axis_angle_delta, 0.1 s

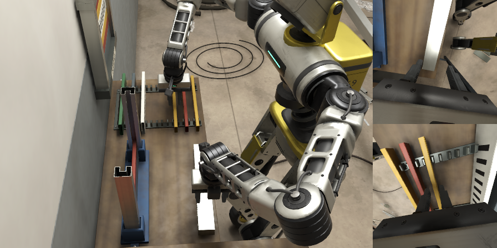R 309 -310 801, -2 -8 -100, 98 -20 0, 23. L 320 161 856, -3 -12 -99, -97 23 0, 61. Base. Camera 548 744 1790, -18 -67 -72, -97 26 0

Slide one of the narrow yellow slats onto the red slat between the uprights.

right position: -0.6 -2.8 -2.2; rotation: -0.99 0.04 -0.13 0.2
left position: 0.0 0.0 0.1
base: 0.0 0.0 0.0
